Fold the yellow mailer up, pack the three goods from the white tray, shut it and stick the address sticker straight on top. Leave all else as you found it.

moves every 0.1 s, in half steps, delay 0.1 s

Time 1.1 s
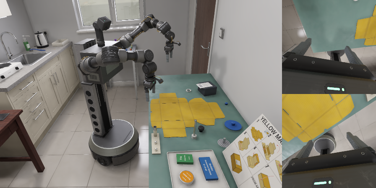C530 R508668525500600500461500408110e452582507 L558647651500600500460500408110e520568700

hold
R500496500 L500496500
R500486500e500486500 L500486500e500486500
R500472500e500472500 L500474500e500472500
R498460501e500462500 L498462501e500462500
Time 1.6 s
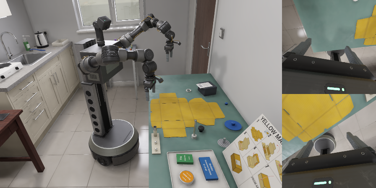C530 R508665525500600500461500408110e451579507 L559644651500600500460500408110e520565700

R498452501e498456501 L498452501e497456500
R500448500e498454501 L500448500e497454500
R500454500e500456500 L500454500e499456498
R500460500e500460500 L499458498e500460500
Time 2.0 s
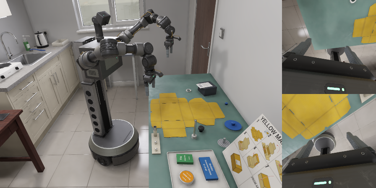C530 R508654525500600500461500408110e451569507 L558633651500600500460500408110e520555700

R500462500e500460500 L499460498e500460500
R500458500e500458500 L500458500e500458500
R500458500e500458500 L498458501e500458500
R500460500e500460500 L498460501e500460500
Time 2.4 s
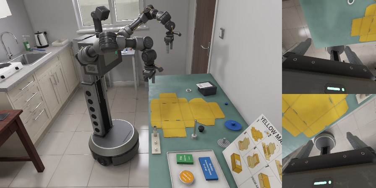C530 R508645525500600500461500408110e451560507 L558624651500600500460500408110e520546700

R500460500e500460500 L500460500e500460500
R500460500e500460500 L500460500e500460500
R500460500e500460500 L500460500e500460500
R498462501e500460500 L500460500e500460500
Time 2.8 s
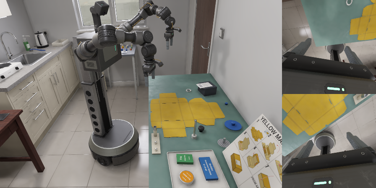C530 R509637525500600500461500408110e451552507 L558616651500600500460500408110e520537700

R498462501e500462500 L500462500e503462500
R500468500e500466497 L500470500e504466502
R500480500e502474496 L500480500e504474502
hold
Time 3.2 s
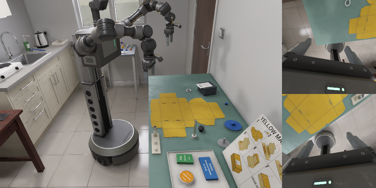C530 R508630525500600500461500408110e451546507 L558609651500600500460500408110e520531700

hold
hold
R500496500
hold
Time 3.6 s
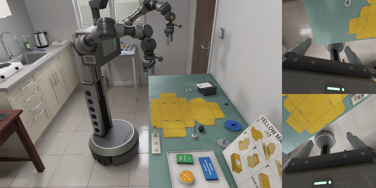C530 R508630525500600500461500408110e452544507 L558609651500600500460500408110e521530700

B500500499
B500500494
B500500486
B500500476
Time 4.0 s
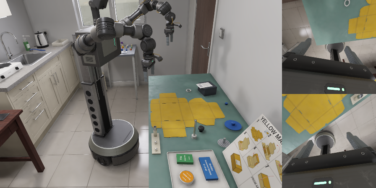C530 R507630524500600500459500409110e451544507 L559609650500600500459500409110e521530699

R497500495 B500500467
L498498494 B500500460
B500500452
R499500498 B500500445
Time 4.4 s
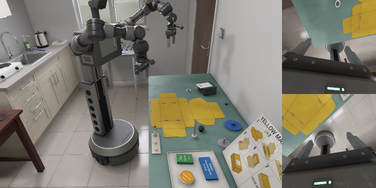C530 R492630511500600500448500415110e433544501 L559609629500600500448500415110e528530682

B500500439
B500500433
R497498500 B500500428
L496498498 B500500424
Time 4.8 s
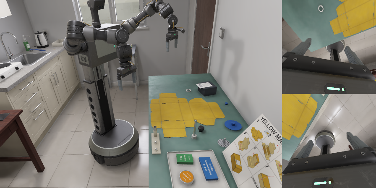C530 R469630497500600500434500425110e413544498 L556609601500600500434500425110e534530663

B500500422
R497500500 B500500421
B500500421
B500500421
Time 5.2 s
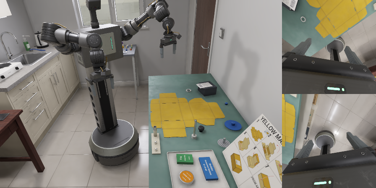C530 R428630484500600500416500445110e371544500 L540609561500600500416500445110e536530622

L500500500 B500500421
B500500424
B500500426
L500498503 B500500431
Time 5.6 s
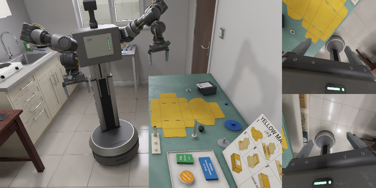C530 R392630482500600500406500467110e340544511 L519609530500600500406500467110e529530591

B500500436
R504498502 B500500442
B500500450
B500500457
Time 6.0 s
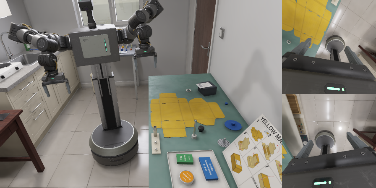C530 R364630486500600500401500484110e319544524 L497609511500600500401500484110e519530569

L503500500 B500500466
L504500502 B500500473
B500500482
R506498501 L504500502 B500500491
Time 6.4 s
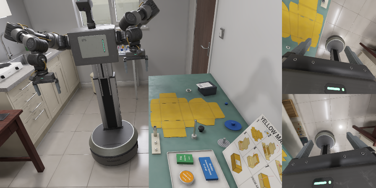C530 R352630490500600500400500493110e309544532 L487609503500600500400500493110e513530559

B502500498
B509500500
B518500501
B527500501
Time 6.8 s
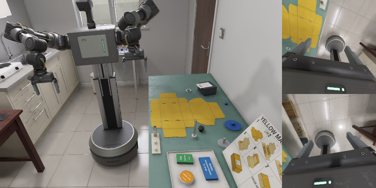C530 R352629488500600500400500493110e309544530 L487608501500600500400500493110e513530557

B535500500
L500504493 B542500500
B549500500
B554500500
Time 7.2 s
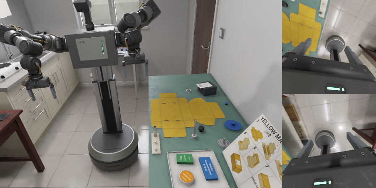C530 R353630468500600500400500493110e311544510 L488609481500600500400500493110e514530537

B558500500
B562500500
B564500499
B565500499
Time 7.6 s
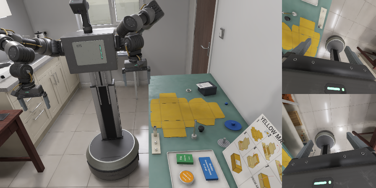C530 R355630441500600500400500493110e313544483 L490609454500600500400500493110e516530509

R499502498 B564500500
B563500500
B560500500
B556500500
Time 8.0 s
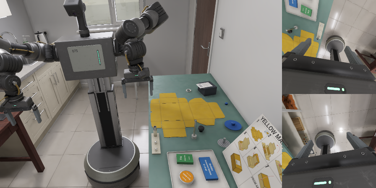C530 R357630413500600500400500493110e314544455 L492609425500600500400500493110e518530482

B551500500
B545500500
B538500499
B530500499
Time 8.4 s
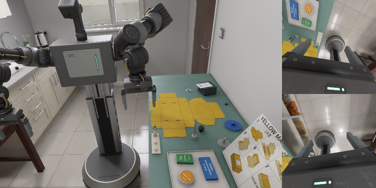C530 R358630392500600500400500493110e316544435 L493609405500600500400500493110e519530461

B521500500
B512500500
B505500501
B501500505
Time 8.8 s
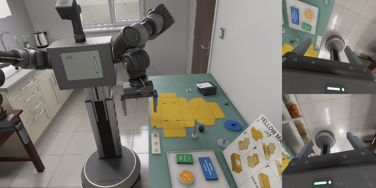C530 R358630386500600500400500493110e316544428 L493609399500600500400500493110e520530455

B499500512
B499500519
B500500526
R504500499 L504502499 B500500534
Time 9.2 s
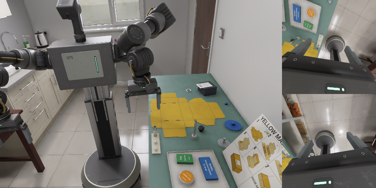C530 R366630384500600500401500488110e322544424 L500609404500600500401500488110e524530461

R504500499 B500500540
B500500546
L502498503 B500500551
R501498502 B500500558
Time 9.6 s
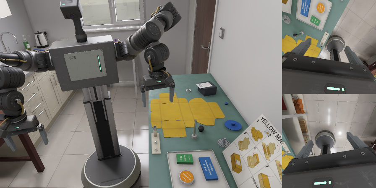C530 R388630380500600500403500474110e338544413 L517609418500600500403500474110e533530478

B500500561
L501500502 B500500567
B500500571
B500500576
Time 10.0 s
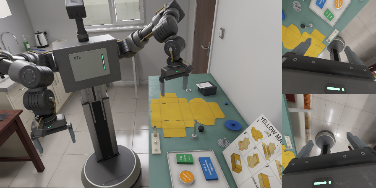C530 R419630378500600500411500455110e364544401 L538609443500600500411500455110e541530505

R501498502 B500500577
B500500579
B500500581
B500500583
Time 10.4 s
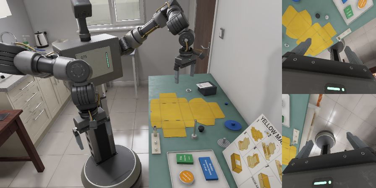C530 R456630386500600500424500435110e397544394 L556609477500600500424500435110e544530538

L500500503 B500500583
B500500582
B500500581
R498500501 L497498500 B500500581
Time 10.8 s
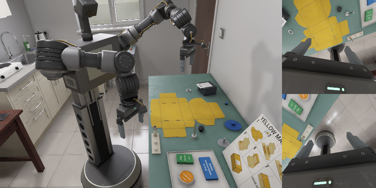C530 R488630400500600500440500420110e424544395 L565609512500600500440500420110e540530564

B500500578
B500500575
B500500571
B500500568
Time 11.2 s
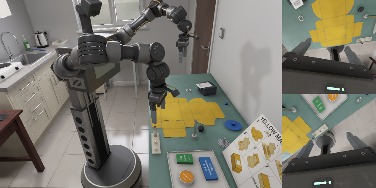C530 R517630423500600500461500408110e456544403 L565609549500600500461500408110e529530595

B500500564
B500500558
B500500552
R498500497 L500500497 B500500547
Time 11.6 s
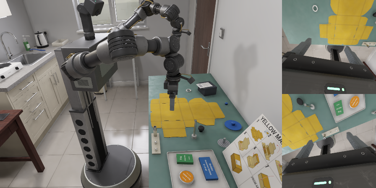C530 R537630448500600500481500402110e486544418 L558609582500600500481500402110e511530622

B500500541
B500500535
L499498498 B500500527
B500500521
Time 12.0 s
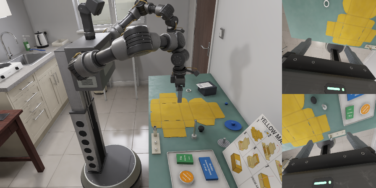C530 R545630463500600500492500400110e498544427 L552609598500600500492500400110e501530632

L500498497 B500500514
R499500496 L501500494
hold
hold
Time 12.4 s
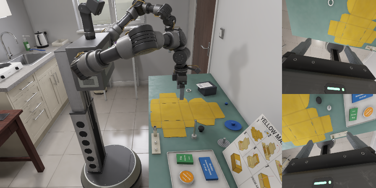C530 R547630466500600500495500400110e500544429 L551609601500600500495500400110e498530634

hold
R498498501
hold
hold
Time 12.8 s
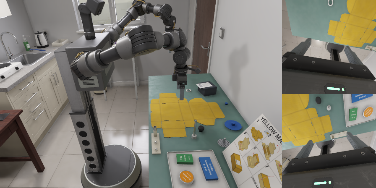C530 R547630466500600500495500400110e500544429 L551609601500600500494500400110e498530634

hold
R490518514500488500480 L504532475494518499480
R479536532500474500500 L510566449487536499500
R472550547499462498500 L515590435483548497500
